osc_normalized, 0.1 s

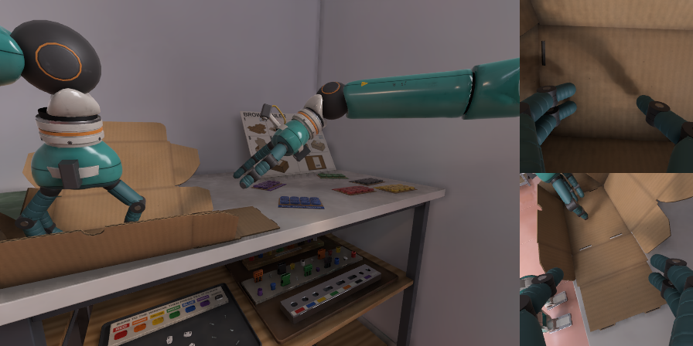R 551 -216 869, 18 75 -64, 93 -34 -14, 99, tips 0 -59 146, 12 57 147, -12 58 147. L 560 27 804, 26 2 -96, -8 -100 -4, 68, tips 0 43 143, 12 -42 144, -12 -42 144. Base. Camera 176 -45 954, 86 -47 -18, -48 -88 0

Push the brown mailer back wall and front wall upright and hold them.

[-0.004, -0.033, -0.047, 0.059, -0.096, 0.072, -0.59, 0.000, 0.000, 0.000, 0.000, 0.000, 0.000, 0.000, 0.000, 0.000, -0.001, -0.001, -0.003, 0.000, 0.000, 0.000, -0.08, 0.000, 0.000, 0.000, 0.000, 0.000, 0.000, 0.000, 0.000, 0.000, 0.000, 0.000, 0.000]
